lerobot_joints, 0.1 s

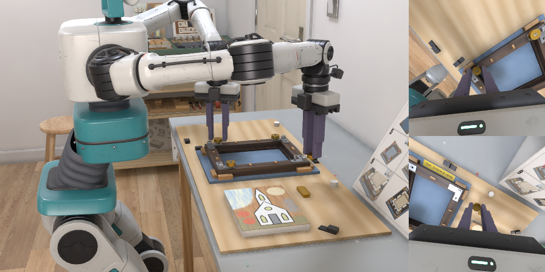R joints 100 34 -103 79 -81 85 -153, 543 -210 878, 0 -1 -100, 29 -96 1, 24. L joints 111 21 -114 116 -78 67 150, 356 56 849, 0 0 -100, 88 -48 0, 32. Torso joints 297. Base. Camera 18 -1316 1350, 20 92 -33, 98 -22 -3
{"right_j1.pos": 100.2, "right_j2.pos": 34.2, "right_j3.pos": -103.4, "right_j4.pos": 79.3, "right_j5.pos": -80.5, "right_j6.pos": 84.5, "right_j7.pos": -153.4, "right_grip.pos": 19, "left_j1.pos": 111.2, "left_j2.pos": 20.6, "left_j3.pos": -114.4, "left_j4.pos": 115.7, "left_j5.pos": -78.1, "left_j6.pos": 67.1, "left_j7.pos": 149.7, "left_grip.pos": 25, "t1.pos": 296.8, "forward.pos": 0.0, "left.pos": 0.0, "turn_left.pos": 0.0}

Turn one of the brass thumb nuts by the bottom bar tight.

{"right_j1.pos": 99.4, "right_j2.pos": 29.2, "right_j3.pos": -101.9, "right_j4.pos": 80.8, "right_j5.pos": -80.7, "right_j6.pos": 84.5, "right_j7.pos": -157.5, "right_grip.pos": 0, "left_j1.pos": 111.2, "left_j2.pos": 20.6, "left_j3.pos": -114.4, "left_j4.pos": 115.7, "left_j5.pos": -78.1, "left_j6.pos": 67.1, "left_j7.pos": 149.7, "left_grip.pos": 25, "t1.pos": 296.8, "forward.pos": -0.2, "left.pos": 0.0, "turn_left.pos": 0.0}
